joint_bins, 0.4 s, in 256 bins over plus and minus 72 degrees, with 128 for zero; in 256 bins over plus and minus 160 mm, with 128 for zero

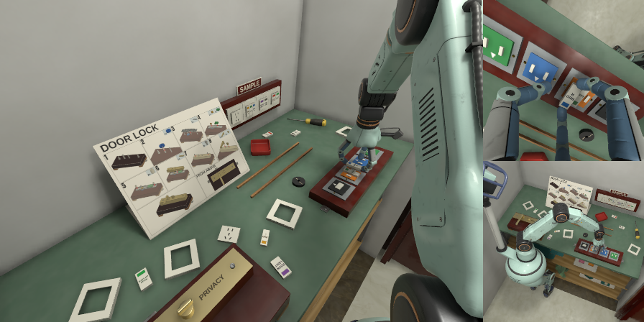R joints 56 38 92 4 40 -153, 297 -480 74, 1 -11 -99, -10 99 -11, 49, tips 0 -30 145, 30 14 146, -32 15 146. Torso joints 288. Base. Camera 65 182 547, 65 -48 -60, -63 -77 -6

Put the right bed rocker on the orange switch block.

129 128 129 128 127 127 60 128 128 128 128 128 128 128 128 128 128 128 128 128
